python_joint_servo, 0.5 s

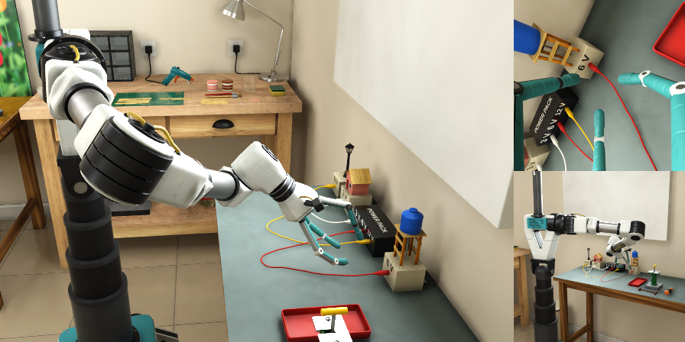R joints 85 81 -121 128 12 -53 -86, 566 -397 106, 68 -13 -72, -70 14 -70, 59, tips 0 -37 199, 31 18 199, -31 18 200. Torso joints 386. Camera 106 -1204 703, 27 87 -41, 96 -29 1
arm.servo_j([1.480, 1.415, -2.107, 2.228, 0.215, -0.929, -1.507])
arm.gripper.move(0.059)
arm.move_thumb(0.000, -0.037, 0.199)
arm.move_index(0.031, 0.018, 0.199)
arm.move_middle(-0.031, 0.018, 0.200)
torso.move(0.386)

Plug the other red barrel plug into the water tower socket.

arm.servo_j([1.650, 1.491, -1.997, 2.397, 0.772, -1.140, -1.830])
arm.gripper.move(0.060)
